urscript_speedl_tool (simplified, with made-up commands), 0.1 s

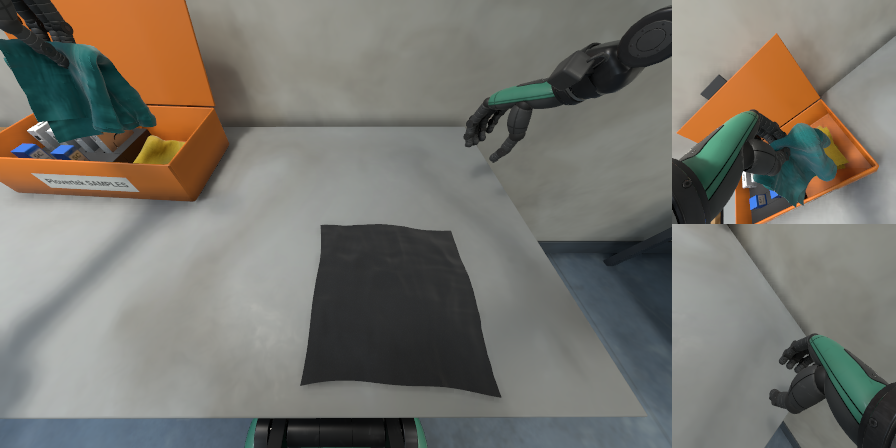R 293 266 387, 1 100 -2, -43 2 90, 42, tips 15 18 124, 21 75 125, 4 75 125, -13 75 121, -28 78 109. L -415 124 401, 0 100 -1, -7 -1 -100, 0, tips 15 -48 120, 20 -60 125, 3 -56 125, -13 -53 122, -28 -55 110. Base. Head 0 38. Camera 368, 0 80 60, 100 0 0

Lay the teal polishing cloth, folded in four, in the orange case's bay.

right: speedl(in_tool([0.000, 0.000, 0.000, 0.00, 0.00, 0.00]), a=5)
right: rq_move(143)
right: set_thumb([0.000, 0.000, 0.000])
right: set_index([0.000, 0.000, 0.000])
right: set_middle([0.000, 0.000, 0.000])
right: set_ring([0.000, 0.000, 0.000])
right: set_little([0.000, 0.000, 0.000])
left: speedl(in_tool([0.020, -0.057, 0.030, 0.08, 0.00, 0.00]), a=5)
left: rq_move(255)
left: set_thumb([0.000, 0.000, 0.000])
left: set_index([0.000, 0.000, 0.000])
left: set_middle([0.000, 0.000, 0.000])
left: set_ring([0.000, 0.000, 0.000])
left: set_little([0.000, 0.000, 0.000])
set_base([0.000, 0.000, 0.00])
set_head([0.00, 0.00])
